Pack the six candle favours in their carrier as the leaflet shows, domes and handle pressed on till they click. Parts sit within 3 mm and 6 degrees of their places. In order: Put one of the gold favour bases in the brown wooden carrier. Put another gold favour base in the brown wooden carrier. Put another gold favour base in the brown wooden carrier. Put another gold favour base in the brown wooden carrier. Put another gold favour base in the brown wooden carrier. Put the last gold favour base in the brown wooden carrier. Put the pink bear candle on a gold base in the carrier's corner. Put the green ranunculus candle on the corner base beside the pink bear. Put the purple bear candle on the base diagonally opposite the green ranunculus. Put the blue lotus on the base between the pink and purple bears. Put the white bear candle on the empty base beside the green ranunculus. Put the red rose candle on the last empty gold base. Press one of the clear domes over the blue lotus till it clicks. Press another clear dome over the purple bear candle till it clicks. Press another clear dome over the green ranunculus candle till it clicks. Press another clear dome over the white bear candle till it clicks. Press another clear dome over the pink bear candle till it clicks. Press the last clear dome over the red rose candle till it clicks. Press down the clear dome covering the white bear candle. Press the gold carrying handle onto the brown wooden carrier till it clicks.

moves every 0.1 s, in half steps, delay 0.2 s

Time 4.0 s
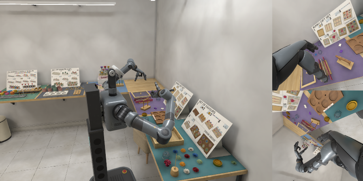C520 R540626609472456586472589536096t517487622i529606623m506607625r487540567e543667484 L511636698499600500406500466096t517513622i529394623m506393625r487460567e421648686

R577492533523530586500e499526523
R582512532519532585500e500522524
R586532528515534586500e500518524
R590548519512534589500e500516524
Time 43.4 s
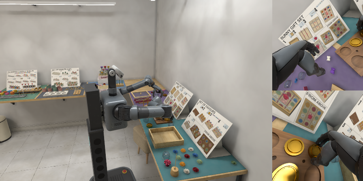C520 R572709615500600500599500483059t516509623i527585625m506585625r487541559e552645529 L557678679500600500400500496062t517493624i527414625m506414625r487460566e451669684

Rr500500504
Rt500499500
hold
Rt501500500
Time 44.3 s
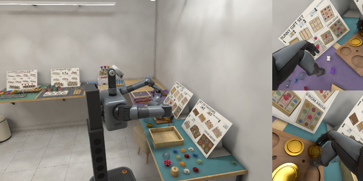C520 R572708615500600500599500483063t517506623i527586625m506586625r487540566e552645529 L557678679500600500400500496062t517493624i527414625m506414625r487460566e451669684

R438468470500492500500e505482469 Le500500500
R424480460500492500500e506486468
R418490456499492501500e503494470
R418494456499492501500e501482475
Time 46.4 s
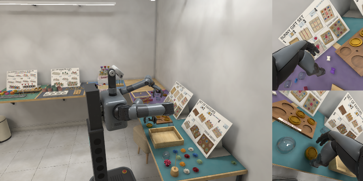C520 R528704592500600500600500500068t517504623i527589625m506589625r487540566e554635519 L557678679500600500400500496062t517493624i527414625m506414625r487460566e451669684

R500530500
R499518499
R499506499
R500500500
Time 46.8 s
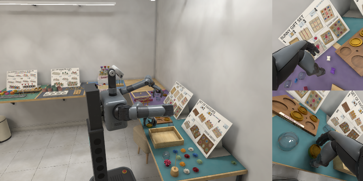C520 R528711593500600500600500500068t517504623i527589625m506589625r487540566e554639521 L557678679500600500400500496062t517493624i527414625m506414625r487460566e451669684

hold
Rt500504500i500497500m500497500
R500502500i500499500m500499500
R500504500t500508500i500496500m500497500r500500499
R500506500t500501500i500499500m500499500r500500501
R500506500t500506500i500496500m500496500r500500499
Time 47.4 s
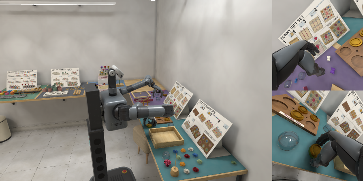C520 R527712593500600500600500500064t517507623i527587625m506587625r487540566e554640521 L557678679500600500400500496062t517493624i527414625m506414625r487460566e451669684

R500506500t500499500i500499500m500498500r500500501
R500500500
hold
hold
R499500499
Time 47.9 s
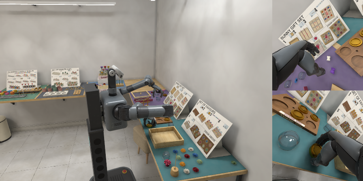C520 R527712593500600500600500500058t517510623i527584625m506585625r487540567e554640521 L557678679500600500400500496062t517493624i527414625m506414625r487460566e451669684

hold
Rt500499500
R500498500
R500494500
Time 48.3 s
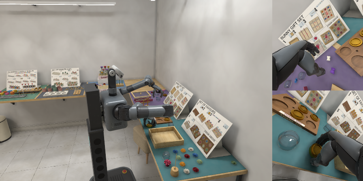C520 R527712593500600500600500500058t517509623i527584625m506584625r487540567e554640521 L557678679500600500400500496062t517493624i527414625m506414625r487460566e451669684

R500492500t500505500i500495500m500496500
Rm500495500
Rt500505500i500495500m500495500
Rt500505500i500495500m500495500
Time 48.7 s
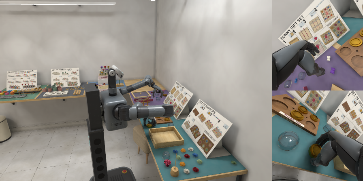C520 R527711593500600500600500500055t517511623i527582625m506583625r487540567e554640521 L557678679500600500400500496062t517493624i527414625m506414625r487460566e451669684

Rt500503500i500498500m500499500r500500499
Rt501509499i500497499m500497499r500500497
Rt501514499i500495500m500496499
Rm500495499r500500497
Rt501514499i499492500m500493499r500500497
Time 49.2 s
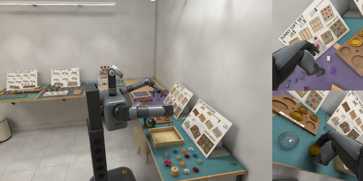C520 R527711593500600500600500500050t517513623i527580624m506579624r487540565e554640521 L557678679500600500400500496062t517493624i527414625m506414625r487460566e451669684

Ri499491499r500500497
Rr500500497
Rr500500497
hold
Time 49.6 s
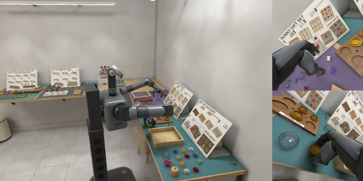C520 R527711593500600500600500500049t517514624i527580625m506579625r487540562e554640521 L557678679500600500400500496062t517493624i527414625m506414625r487460566e451669684

R503494500t501514498r500501497
R505478503500498500500
R515464511500496500500
R537456526500492500500r500501499
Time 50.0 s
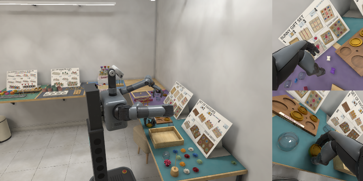C520 R528710593500600500600500500048t517514624i527579625m506579625r487541558e554640521 L557678679500600500400500496062t517493624i527414625m506414625r487460566e451669684

R558454544500488500500
R573462555500488500500e497470500
R579476558500488500500e497478508
R576494555500488500500e500494508
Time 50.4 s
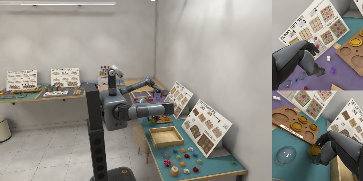C520 R537701600500600500600500507048t517514624i526579625m506579625r487542557e554635519 L557678679500600500400500496062t517493624i527414625m506414625r487460566e451669684

R563512546500488500500e501506510
R539528529501490499500e501516510
R520532514501494499500e501516504
R507520505
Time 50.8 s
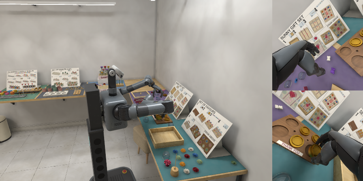C520 R552701611500600499599500516048t517514624i527579625m506579625r487542557e553632521 L557678679500600500400500496062t517493624i527414625m506414625r487460566e451669684

hold
R499502499
hold
R500502500504500502500
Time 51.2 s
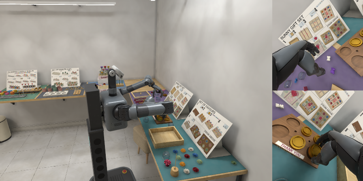C520 R554704612500600500598500517048t517514624i526579625m506579625r487542557e553634522 L557678679500600500400500496062t517493624i527414625m506414625r487460566e451669684

R500504500513500502500
R500508497518500502500
R500508494521500503500
R502510496521500503500
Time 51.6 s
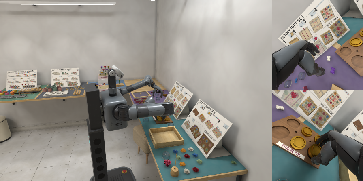C520 R554705613499600506598500517048t517514624i526579625m506579625r487542557e554636520 L557678679500600500400500496062t517493624i527414625m506414625r487460566e451669684

R502512496517500504500
R500512494513500502500
R500508492
R500502494497500500500
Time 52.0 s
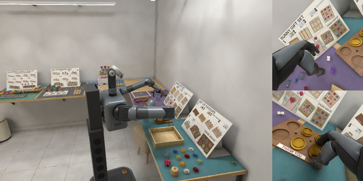C520 R554708612497598519598500517048t517514624i526579625m506579625r487542557e554639512 L557678679500600500400500496062t517493624i527414625m506414625r487460566e451669684

R499504501479500497500e502484536
R500504508469500495500
R498504510472500496500
R498502507482500498500t501509499i500496499m500496499
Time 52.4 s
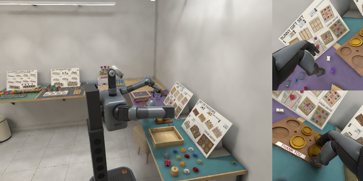C520 R554708611498599511598500518048t517514624i526579625m506579625r487542557e554639514 L557678679500600500400500496062t517493624i527414625m506414625r487460566e451669684

Rt500502500i500499500m500499500
Rt500499500i500501500m500501500
R500502500500500500500t500498500i500502500m500502500
Rt500498500i500502500m500502500
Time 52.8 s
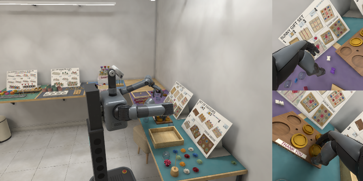C520 R554709612500600500598500517050t516513624i527580625m506579625r487542557e553637522 L557678679500600500400500496062t517493624i527414625m506414625r487460566e451669684

Rt500498500i500503500m500503500
Rt501494500i501506500m500506500r500499503
Ri501507500m500507500r500499505
Rt501494500m500506500r500498506
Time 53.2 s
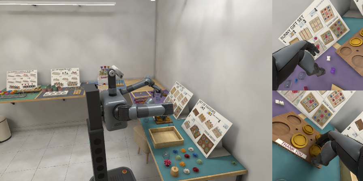C520 R554709612500600500598500517054t516511624i527582625m506582625r487542557e553637522 L557678679500600500400500496062t517493624i527414625m506414625r487460566e451669684

Rt500498500i500504500m500504500r500499506
R500500500t500501500i500502500m500503500r500499505
hold
Ri500501500m500501500
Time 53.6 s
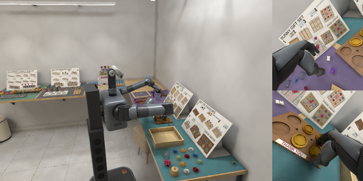C520 R554709612500600500598500517066t517506624i527588625m506588624r487540564e553637522 L557678679500600500400500496062t517493624i527414625m506414625r487460566e451669684

hold
Rm500500501
R501496499i500499500
R501484499m500499500
R504468499500498500500m500499500
R507448493500494500500i500499500m500498500e500466479
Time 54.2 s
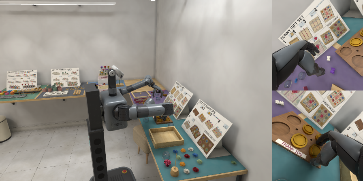C520 R554708612500600500598500517064t517507624i527588625m506588625r487540566e553637522 L557678679500600500400500496062t517493624i527414625m506414625r487460566e451669684

R517434483500490500500i500499500m500499500e498458464
R529428472500486500500i500499500e496458445
R536430465501486501500e492460434
R539438463501486501500e490468434
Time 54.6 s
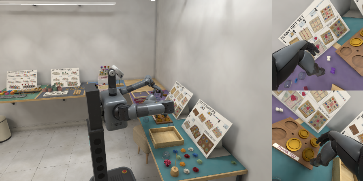C520 R557697610500600500597500523063t517507624i527587625m506586625r487540566e553631517 L557678679500600500400500496062t517493624i527414625m506414625r487460566e451669684

R536448465500488500500
R529460472499492501500
R520472480499494501500
R510488491
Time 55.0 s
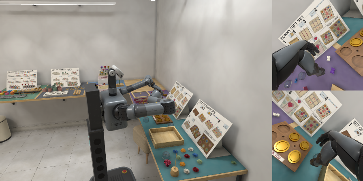C520 R565684602500600501595500532063t517507624i527586625m506586625r487540566e551624503 L557678679500600500400500496062t517493624i527414625m506414625r487460566e451669684

hold
hold
R500500500
hold
R497500500500498500500
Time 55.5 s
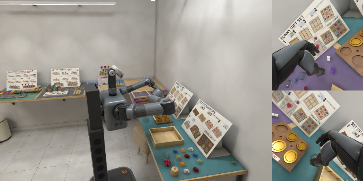C520 R567681600500600500594500534063t517507624i527586625m506586625r487540566e550623500 L557678679500600500400500496062t517493624i527414625m506414625r487460566e451669684

R490502501500494500500e503518495
R483502502500492500500e506534492
R480502502500490503500e506542492
R479500500500486503500e505552488
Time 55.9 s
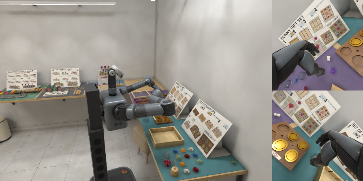C520 R565682600499600500593500537063t517507624i527586625m506586625r487540566e551624499 L557678679500600500400500496062t517493624i527414625m506414625r487460566e451669684

R479498495500486503500e502562487
R481494488501486501500e500570479
R487492479501486501500e493580474
R495490470503490500500e487582474
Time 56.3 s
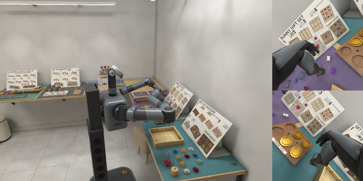C520 R561681600498600500589502545063t517507624i527586625m506586625r487540566e552635497 L557679679500600500400500496062t517493624i527414625m506414625r487460566e451669684

R501492462503494500500e481582466
R508492452501496499500e475580466
R515492444e469576468
R519496437499502499500e465572467
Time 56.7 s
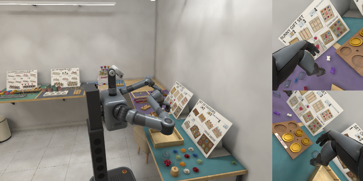C520 R561679592498600503586501551063t517507624i527586625m506586625r487540566e549653490 L557678679500600500400500496062t517493624i527414625m506414625r487460566e451669684

R519498435499504499500e464558468
R518500439496506498500e467548475
R515502444496506498500e470538478
R511502455496506498500e476528482
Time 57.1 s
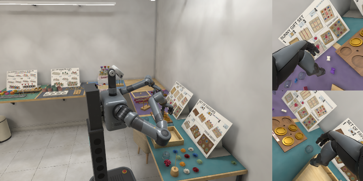C520 R565678578499600503587499550063t517507624i527586625m506586625r487540566e541668483 L557678679500600500400500496062t517493624i527414625m506414625r487460566e451669684

R506502468e484518491
R504502483497502500500e492510497
hold
hold
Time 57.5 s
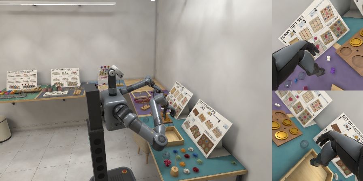C520 R567678569500600501589500547063t517507624i527586625m506586625r487540566e536675479 L557678679500600500400500496062t517493624i527414625m506414625r487460566e451669684

R500500500
hold
R500498500 L500498500
R500490500e500490500 L500490500e500490500
R500476500e500476500 L500476500e500476500
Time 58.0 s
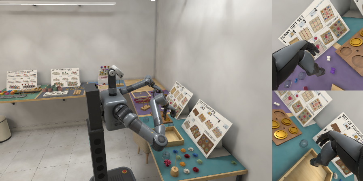C520 R568678569500600500589500546063t517507624i527586625m506586625r487540566e535675478 L557678679500600500400500496062t517493624i527414625m506414625r487460566e451669684

R500462500e500462500 L500462500e500464500
R499452499e501456501 L499452499e501456501
R499448499e504454502 L499446499e503454500
R499454501e503458503 L500452500e501456501
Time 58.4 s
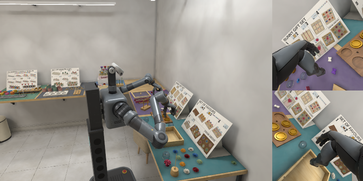C520 R568672569500600500589500546063t517507624i527586625m506586625r487540566e536670479 L557672679500600500400500496062t517493624i527414625m506414625r487460566e451664684

R500458500e501460501 L500460500e500460500
R500460500e500460500 L499462501e500462500
R500460500e500460500 L499462501e500462500
R500462500e499460499 L500462500e500460500
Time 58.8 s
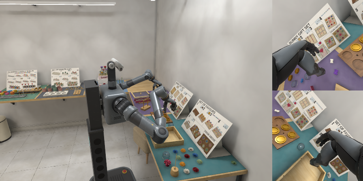C520 R568662569500600500589500546063t517507624i527586625m506586625r487540566e536661479 L557662679500600500400500496062t517493624i527414625m506414625r487460566e452654684

R500458500e500460500 L500458500e500458500
R500460500e500460500 L500460500e500460500
R500462500e499460499 L500462500e500460500
R500466500e497460497 L500466500e499462499
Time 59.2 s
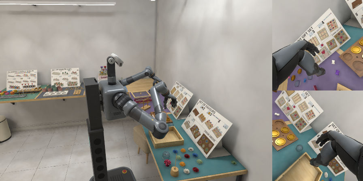C520 R568653569500600500589500546063t517507624i527586625m506586625r487540566e536652479 L557653679500600500400500496062t517493624i527414625m506414625r487460566e452646684

R500474500e495466497 L500474500e496466498
L499488499
hold
R500500500
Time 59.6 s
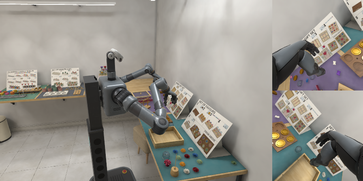C520 R568646569500600500589500546063t517507624i527586625m506586625r487540566e536644479 L557646679500600500400500496062t517493624i527414625m506414625r487460566e451637684

hold
hold
hold
L500498500 B500500497
B500500492
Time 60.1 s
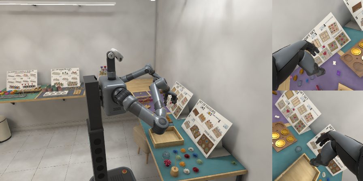C520 R568647569500600500589500546063t517507624i527586625m506586625r487540566e536643479 L557647679500600500400500496062t517493624i527414625m506414625r487460566e451637684

B500500485
B500500478
R500500497 B500500472
L502498496 B499500467
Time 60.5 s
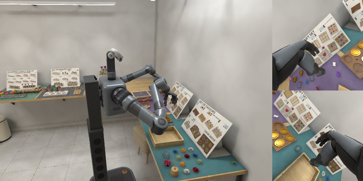C520 R568647567500600500590500544063t517507624i527586625m506586625r487540566e534643477 L559647677500600500400500498062t517493624i527414625m506414625r487460566e454637684

R500500497 B499500462
B500500456
B500500451
L501500499 B499500446
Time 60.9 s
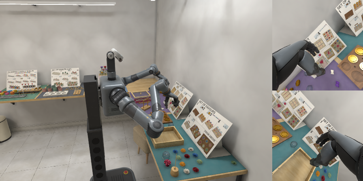C520 R568647554500600500593500536063t517507624i527586625m506586625r487540566e525643468 L570646665500600500400500508062t517493624i527414625m506414625r487460566e466637682

B499500442
R497498497 B500500437
B500500433
L501500499 B499500429
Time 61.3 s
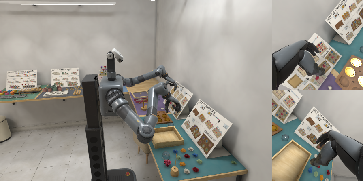C520 R566647534500600500598500520063t517507624i527586625m506586625r487540566e510643456 L586647642500600500403500524062t517493624i527414625m506414625r487460566e485637676

B499500426
B499500423
B499500420
B499500418
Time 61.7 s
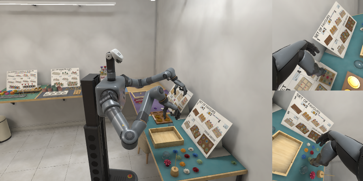C520 R558647508500600500600500499063t517507624i527586625m506586625r487540566e486643443 L600647610500600500410500544062t517493624i527414625m506414625r487460566e509637664

L499500499 B499500416
B499500415
B499500414
B500500413
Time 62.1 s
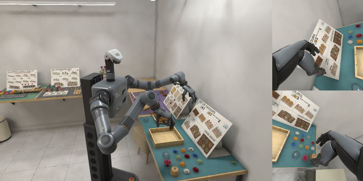C520 R541647481500600500597500475063t517507624i527586625m506586625r487540566e457643436 L608647570500600500423500564062t517493624i527414625m506414625r487460566e533637644

B500500414
B499500415
B499500416
B499500418
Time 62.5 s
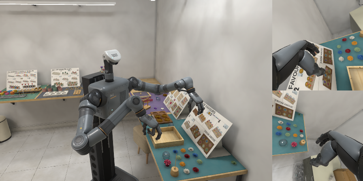C520 R518647457500600500587500451063t517507624i527586625m506586625r487540566e425643436 L605647526500600500443500582062t517493624i527414625m506414625r487460566e552637617

L499498501 B499500419
B499500422
B499500424
B499500428
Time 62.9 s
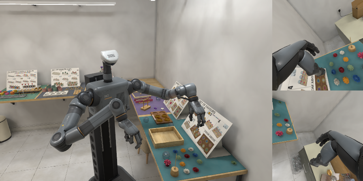C520 R490647442500600500572500431063t517507624i527586625m506586625r487540566e395643444 L592647486500600500465500594062t517493624i527414625m506414625r487460566e563637588

B499500432
B500500436
B500500440
L501500501 B499500445
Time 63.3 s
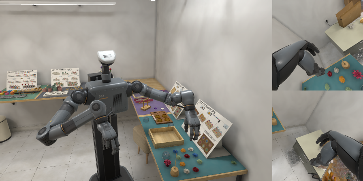C520 R464647434500600500555500417063t517507624i527586625m506586625r487540566e371643457 L572647455500600500486500599062t517493624i527414625m506414625r487460566e566637561

B499500450
B500500455
B500500460
R503500500 L503500500 B499500467
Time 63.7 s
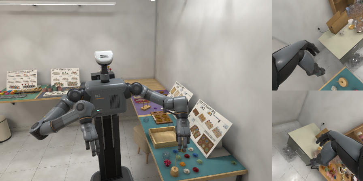C520 R442647431500600500540500408063t517507624i527586625m506586625r487540566e354643470 L553647434500600500503500600062t517493624i527414625m506414625r487460566e565637540

B499500472
B500500478
B500500484
R501500499 L501500501 B500500491
